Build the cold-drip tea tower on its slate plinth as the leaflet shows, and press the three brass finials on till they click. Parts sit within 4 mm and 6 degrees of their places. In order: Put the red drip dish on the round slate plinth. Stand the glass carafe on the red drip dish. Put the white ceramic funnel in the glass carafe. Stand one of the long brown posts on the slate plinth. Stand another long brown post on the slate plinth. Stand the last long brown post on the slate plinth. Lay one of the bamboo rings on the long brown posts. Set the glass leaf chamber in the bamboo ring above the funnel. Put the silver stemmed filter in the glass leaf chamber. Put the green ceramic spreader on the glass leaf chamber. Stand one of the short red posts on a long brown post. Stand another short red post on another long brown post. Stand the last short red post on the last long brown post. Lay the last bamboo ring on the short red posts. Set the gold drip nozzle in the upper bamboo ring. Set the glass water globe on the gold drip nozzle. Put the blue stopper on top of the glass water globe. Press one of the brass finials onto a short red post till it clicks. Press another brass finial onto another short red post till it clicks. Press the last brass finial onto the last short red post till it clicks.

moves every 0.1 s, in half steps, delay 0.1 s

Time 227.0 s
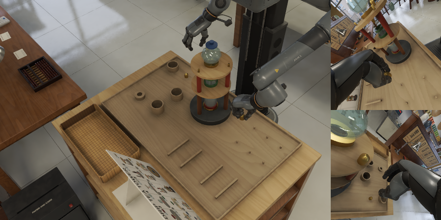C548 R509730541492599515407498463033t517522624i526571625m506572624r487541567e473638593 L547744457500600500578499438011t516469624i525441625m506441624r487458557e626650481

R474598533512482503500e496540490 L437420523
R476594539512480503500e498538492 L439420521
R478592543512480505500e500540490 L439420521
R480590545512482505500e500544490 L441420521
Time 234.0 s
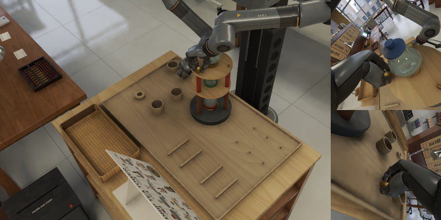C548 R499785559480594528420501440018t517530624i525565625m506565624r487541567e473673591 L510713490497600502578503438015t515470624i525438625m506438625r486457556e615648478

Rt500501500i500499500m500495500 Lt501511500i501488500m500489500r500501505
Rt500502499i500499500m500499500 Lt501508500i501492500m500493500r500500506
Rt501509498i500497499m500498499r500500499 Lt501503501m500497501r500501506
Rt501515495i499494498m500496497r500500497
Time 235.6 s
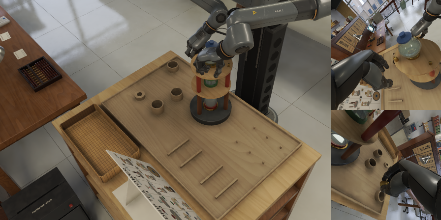C548 R512742551480594528420501440011t517534623i525563625m506561624r487541557e473648590 L522704467499600501587502450034t516478624i526428624m506428625r487460566e624642482

R550412464500474500500r500502499 L548542418500484498500
R550414462502464500500 L543532426500488498500
R550416460500462500500 L531518444
R550418456500462500500 L520508465498498498500
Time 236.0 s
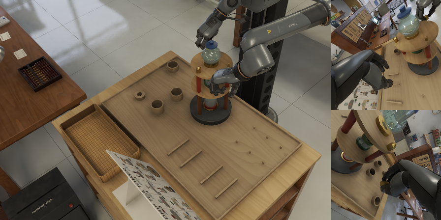C548 R521725544475594525431501428011t517534623i525563625m506561624r486543556e476641589 L531712451500600501591501459034t516478624i526428624m506428625r487460566e625643483

R552420452500462500500e524458493
R552424448500462500500 L502498498
R551428442500462500500
R549436434500462498500
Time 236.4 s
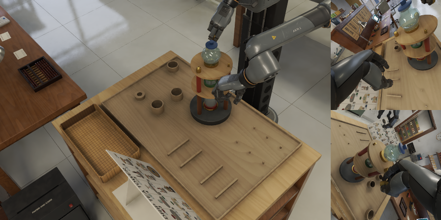C548 R533706531468594516457501410011t517534623i525563625m506561624r486543556e482631586 L534713447500600500592500460034t516478624i526428624m506428625r487460566e625644482

R547446424500462498500
R536464416498464500500
R526488411498464500500e521504479
R510514413500464498500e513516481
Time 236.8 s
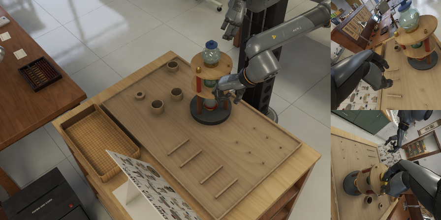C548 R542696516466594508480501402011t517534623i525563625m506561624r486543556e486630583 L534713447501600500592500460034t516478624i526428624m506428625r487460566e625644482

R492540420498466498500
R483556437498470498500
R482554459498476500500
R487538481498486500500
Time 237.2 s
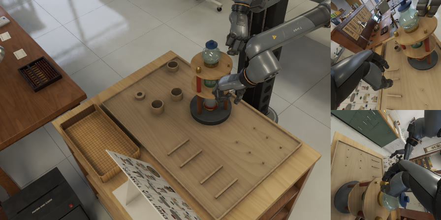C548 R542704498466594499508501400011t517534623i525563625m506561624r486543556e487637580 L534713446501600500592500460034t516478624i526428624m506428625r487460566e625644482

R494518494
hold
hold
hold
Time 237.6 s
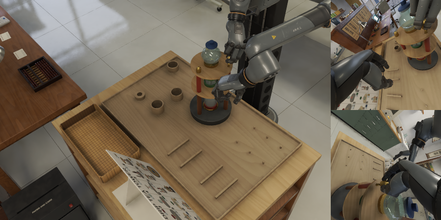C548 R541707496466594496512501401011t517534623i525563625m506561624r486543556e486639580 L534713447500600500592500460034t516478624i526428624m506428625r487460566e625644482

hold
hold
hold
hold
R500502502498500498500
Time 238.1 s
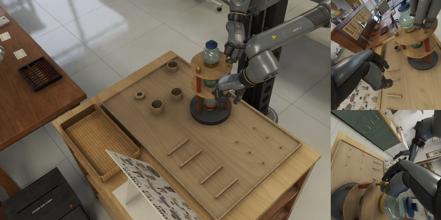C548 R541708496466594496512500401011t517534623i525563625m506561624r486543556e486639580 L534713447501600500592500460034t516478624i526428624m506428625r487460566e625644482

R498504502496500496500
R498504502496500494500
R498504502496500494500
R498506502496498496500
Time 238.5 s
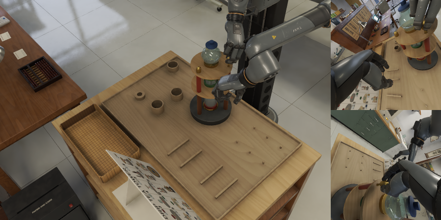C548 R541708496469595494511498401011t517534623i525563625m506561624r486543556e484640581 L534713447501600500592500460034t516478624i526428624m506428625r487460566e625644482

R500506502496498496500 L500500500
R500502500496500498500
hold
Rt503514496i499490497
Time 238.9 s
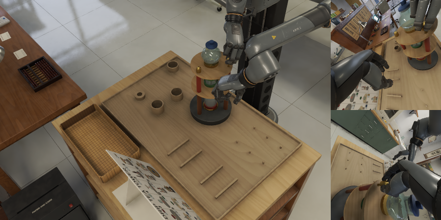C548 R540709496471595491512494401011t517534623i525563625m506561624r486543556e483642582 L534713447501600500592500460034t516478624i526428624m506428625r487460566e625644482

hold
hold
hold
hold
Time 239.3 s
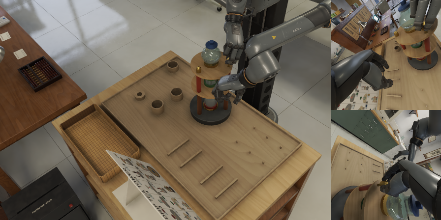C548 R540709496471595491512494401011t518533624i525562624m506560624r486543556e483642582 L534713446501600500592500460034t516478624i526428624m506428625r487460566e625644482

R500506502
R500514502
R500518500
R500518500
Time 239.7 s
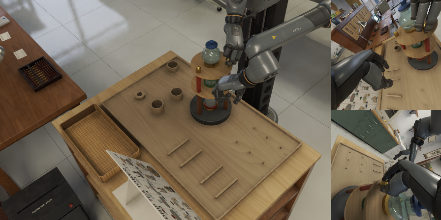C548 R541711497471595491512494401011t518533624i525562624m506560624r486543556e482642581 L534713447501600500592500460034t516478624i526428624m506428625r487460566e625644482

Re504496498
hold
hold
hold
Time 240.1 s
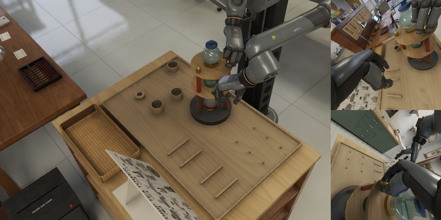C548 R541713496470595491512494401011t518533624i525562624m506560624r486543556e483643581 L534713447501600500592500460034t516478624i526428624m506428625r487460566e625644482

R500500500
hold
Rt502520493i499489497m500492496r500499501
Rt504534484i499482493m500485492r500499502
Rt506544475i498476489m500480488r500499501
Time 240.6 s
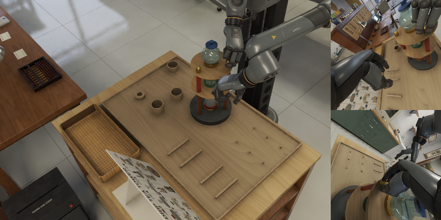C548 R541713496471595491512494401010t517534624i525562625m506560624r486543556e483643581 L534713447501600500592500460034t516478624i526428624m506428625r487460566e625644482

R498506500
R498512500t507543475i498475489m500479489
R498516500t508543475r500501499
R496520500m500479488
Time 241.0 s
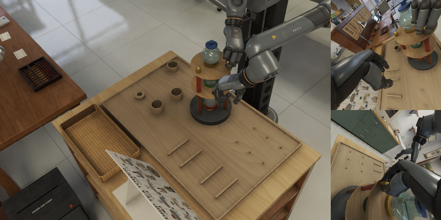C548 R541714496471595490512494401009t515535623i525561624m506561624r487542557e483643581 L534712447500600500592500460034t516478624i526428624m506428625r487460566e625644482

R494524500
R494530500
Rt509543474i498477489m500479488
hold
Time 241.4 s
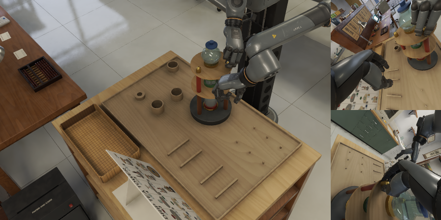C548 R541714496471595489512493401008t514535623i525561624m506561624r486543556e483644581 L534712447500600500592500460034t516478624i526428624m506428625r487460566e625644482

R494518500
R496508500
R498500500
R498494502
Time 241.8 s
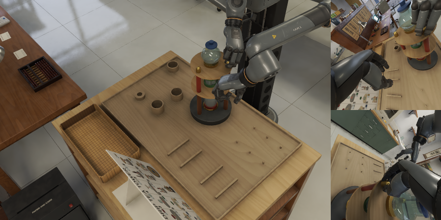C548 R541714496471595490512494401008t510536622i525560624m506562624r486543556e483644581 L534713447500600500592500460034t516478624i526428624m506428625r487460566e625644482

R498494502
hold
hold
R500496500
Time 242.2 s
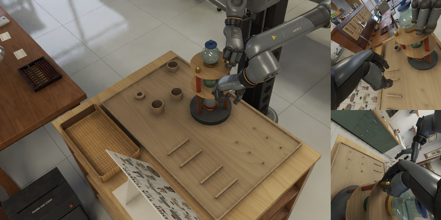C548 R540713496471595491512494401008t510536622i525560624m506562624r486543556e483643581 L534713447501600500592500460034t516478624i526428624m506428625r487460566e625644482

hold
hold
R500498502
L500500502
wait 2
Rt510533484i499483494m500482492
Rt504512496i500494498m500494497
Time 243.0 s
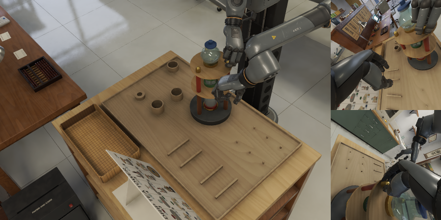C548 R540713496471595491512494401008t510536622i525560624m506562624r486543556e483643581 L534713447501600500592500460034t516478624i526428624m506428625r487460566e625644482

Rt500499500i500501500m500500499
Rt499499500m500501500
Rt499499500i500501500m500501500
Rt500499500i500502500m500502500
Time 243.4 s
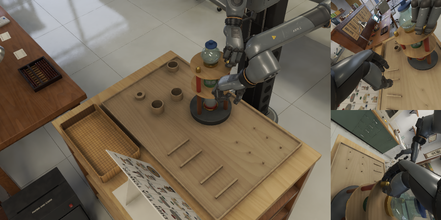C548 R540713496471595491512494401012t510534623i525562624m506564624r486543556e483643581 L534713447501600500592500460034t516478624i526428624m506428625r487460566e625644482

Rt501494500i501506500m500505500r500499502
Rt504491500i501508500m500506500r500499505
Rt505493500m500504500r500499505
Rt505497501i500502501m500499500r500499505
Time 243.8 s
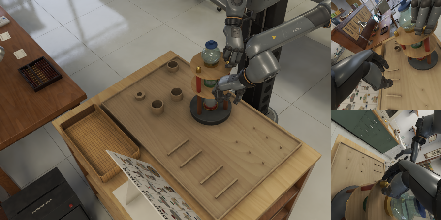C548 R540713496471595491512494401025t513527623i526569624m506569625r487542559e483643581 L534713447501600500592500460034t516478624i526428624m506428625r487460566e625644482

R500498500i500498501r500499505
R502490500i500497500r500499504
R502478498r500499503
R502476498r500499502
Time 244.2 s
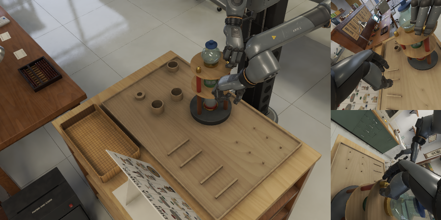C548 R541711496471595491512494401025t516525624i525568625m506567625r487541565e483642581 L534713447501600500592500460034t516478624i526428624m506428625r487460566e625644482

R500480498
R500486498
hold
hold
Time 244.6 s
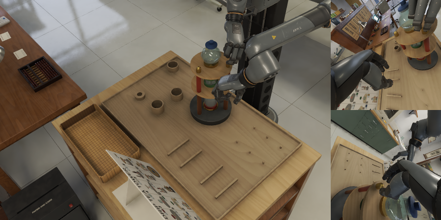C548 R541708496471595491512494401025t516526624i525567624m506567625r487540567e483641581 L534713447501600500592500460034t516478624i526428624m506428625r487460566e625644482

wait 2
R500500502t500506500i500496500m500495500
hold
Rt500506500i500496500m500495500
Rt500506500i500496500m500495500
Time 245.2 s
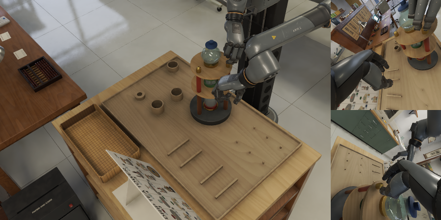C548 R541708496471595491512494401017t516530624i525564624m506563625r487540567e483641581 L534713447501600500592500460034t516478624i526428624m506428625r487460566e625644482

Rt500505500i500496500m500495500
Rt500505500i500496500m500495500
Rt500506500i500496500m500495500
Rt500506500i500496500m500495500
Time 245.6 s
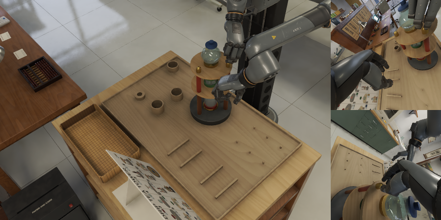C548 R541708496471595491512494401006t516536624i525560624m506558625r487540567e483641581 L534713447501600500592500460034t516478624i526428624m506428625r487460566e625644482

Rt500506500i500496500m500495500
Ri500495500m500496500
Ri500495500
R500502500t500502499i500499500
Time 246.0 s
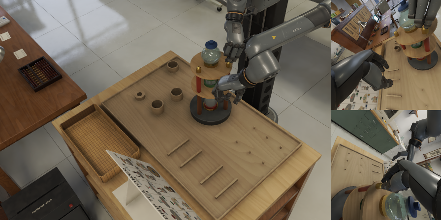C548 R541708496471595491512494401000t516542624i524555625m506552625r487540567e483641581 L534713447501600500592500460034t516478624i526428624m506428625r487460566e625644482

Rt501509497i500497499m500495498r500500499
R500500500t501504498i500499499m500497498r500500497
Rm500498499
Rr500501498
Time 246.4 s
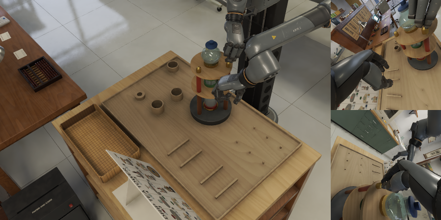C548 R541708496471595491512494401000t517542624i524554625m506551625r487540565e483641581 L534713447501600500592500460034t516478624i526428624m506428625r487460566e625644482

Rt501504499m500498499r500501498
hold
Rr500500498
R500500502
R500504502r500500499
R500510500
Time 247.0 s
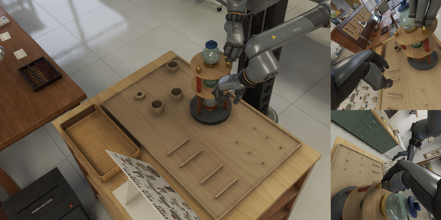C548 R541708496471595491512494401000t517542624i524554624m506551624r487541561e483641581 L534713447501600500592500460034t516478624i526428624m506428625r487460566e625644482

R500516500
R500520500t503520491i499490496m500490495
R498524500t506536480i498481491m500482489r500500499e500506498
R498530500t506536480r500501498e500506498
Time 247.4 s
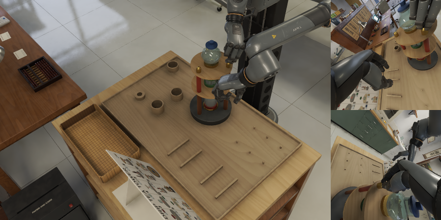C548 R541709496470595490512493401000t516545623i524555625m506549624r487541561e483642581 L534712447500600500592500460034t516478624i526428624m506428625r487460566e625644482

R496532500t505531485i499484493m500487492
R496532500t504526488i499486494m500490494
R494526500t504521491i499488495m500492495
R494514500t503515494i499490497m500494497r500500501
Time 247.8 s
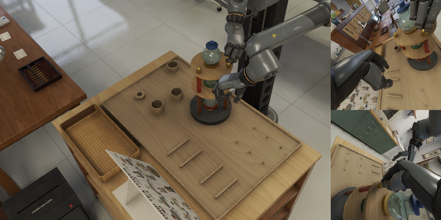C548 R541709496470595489512492401000t516546623i524556625m506550624r487542559e483642581 L534712447500600500592500460034t516478624i526428624m506428625r487460566e625644482

R496504498t502510497i499493498m500495498r500499501
R496496498t501505498i500496498m500498499r500499502
R498492498r500499502
Rt500499499i500498499m500500499r500499503
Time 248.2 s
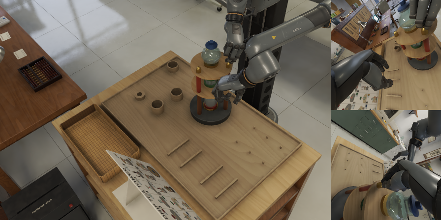C548 R541709496471595491512494401000t517545623i524555624m506551625r487541561e483641581 L534713447501600500592500460034t516478624i526428624m506428625r487460566e625644482

Rt501504498i500496499m500498498r500500503
Rt501508497i500494499m500496498r500500502
Rt501509497r500501500
Rt501510497i500494498m500495498r500500499
hold
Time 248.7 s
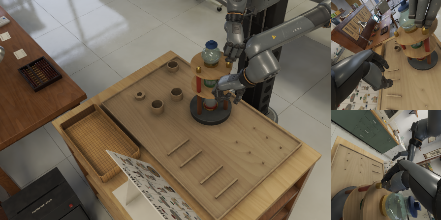C548 R541708496471595491512494401000t517544623i524554625m506550624r487541563e483641581 L534713447501600500592500460034t516478624i526428624m506428625r487460566e625644482

Rm500496498
Rt500503499i500498499m500499500r500500497
Rt500500499i500499499m500501500r500500498
Rr500500499
Rt500501499r500500501
Rt500502499m500499500
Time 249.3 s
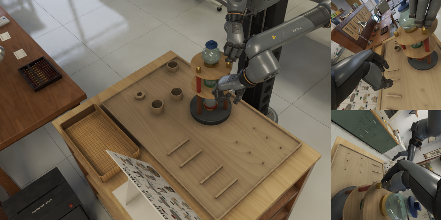C548 R541708496471595491512494401000t517543623i524555624m506551624r487541561e483641581 L534713447501600500592500460034t516478624i526428624m506428625r487460566e625644482

R500486502t500501500i500500501m500501500r500500501
R500462502t500491501i501507501m500509501r500500502
R498438510500500498500t499481501i501514501m500518501r500499504
R497420524502500496500t499479500i501516499m500519500r500499504e485458531
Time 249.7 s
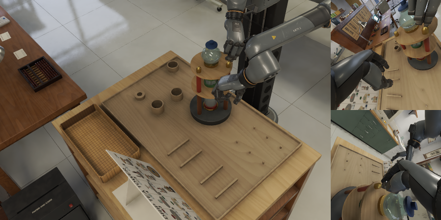C548 R541705496471595491512494401000t517542623i524556625m506553624r487541562e483639582 L534713447501600500592500460034t516478624i526428624m506428625r487460566e625644482

R488418541504500492500t500485500m500513500r500500503e476456545
R475426557504500490500t500493500i500505500
R457444564504500490500i500501500
R437462565504500490500
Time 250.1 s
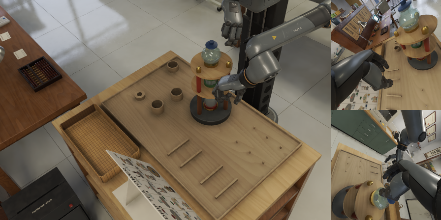C548 R537686506477597492512495401033t516522624i526572625m506571625r487540567e474630596 L534713447500600500592500460034t516478624i526428624m506428625r487460566e625644482

R423478558505500488500
R412494548505500488500e454510594
R408506538506500490500
R405516530506500490500
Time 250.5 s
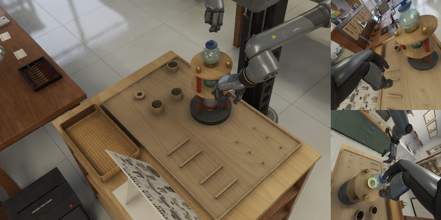C548 R523682516484599495512496401033t516521624i526571625m506572625r487540567e466632611 L534713447500600500592500460034t516478624i526428624m506428625r487460566e625644482

R405522522506500490500
R405528516504500490500
R407534514504500490500
R407538514503500488500
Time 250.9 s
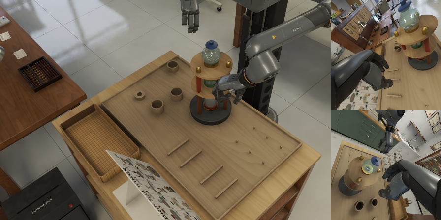C548 R503687521492600497512498401033t516521624i526571625m506572625r487540567e461638627 L534713447500600500592500460034t516478624i526428624m506428625r487460566e625644482

R409534516504500490500
R411526520504500494500
R425516522e501502532
R445506521
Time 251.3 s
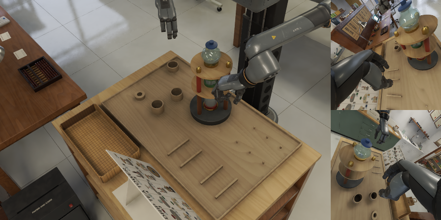C548 R483694525499600500512500401033t516521624i526571625m506572625r487540567e459643637 L534713447501600500592500460034t516478624i526428624m506428625r487460566e625644482

R469498515500500500500
R488496507
hold
hold
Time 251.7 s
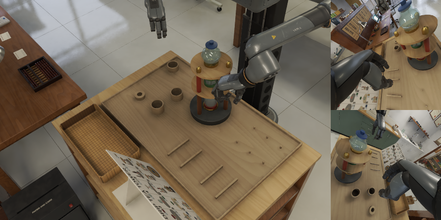C548 R475694528500600500512500401033t516521624i526571625m506572625r487540567e459643641 L534713447501600500592500460034t516478624i526428624m506428625r487460566e625644482

hold
hold
hold
hold
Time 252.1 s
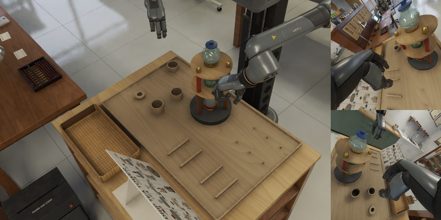C548 R475695528500600500512500401033t516521624i526571625m506572625r487540567e459643641 L534713447501600500592500460034t516478624i526428624m506428625r487460566e625644482

hold
hold
hold
hold
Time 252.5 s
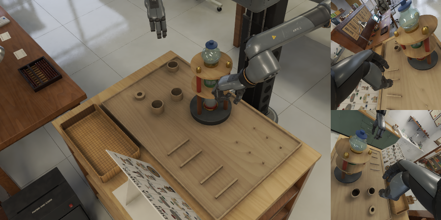C548 R475695528500600500512500401033t516521624i526571625m506572625r487540567e459643641 L534713447501600500592500460034t516478624i526428624m506428625r487460566e625644482

hold
hold
hold
hold
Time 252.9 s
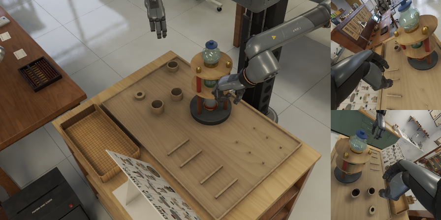C548 R475695528500600500512500401033t516521624i526571625m506572625r487540567e459643641 L534713447501600500592500460034t516478624i526428624m506428625r487460566e625644482

done
